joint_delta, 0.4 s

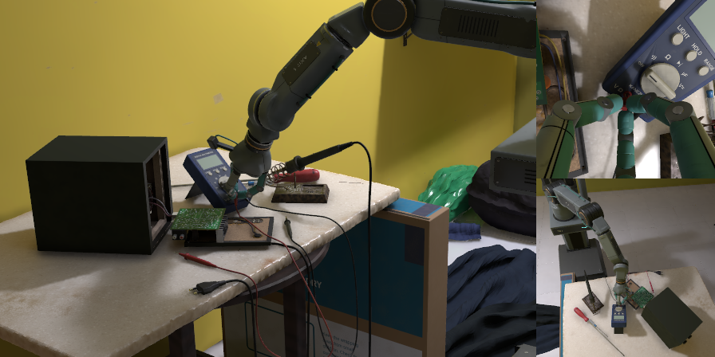R joints -26 73 64 140 -30 -15, 750 247 59, 50 -12 -86, -5 -99 11, 6, tips 0 -12 145, 9 5 144, -10 6 144. Torso joints 497. Camera -391 1762 760, 54 -77 -33, -83 -56 -4

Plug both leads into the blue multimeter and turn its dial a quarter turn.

R505513444611447412494t500511494i487493492m513492492
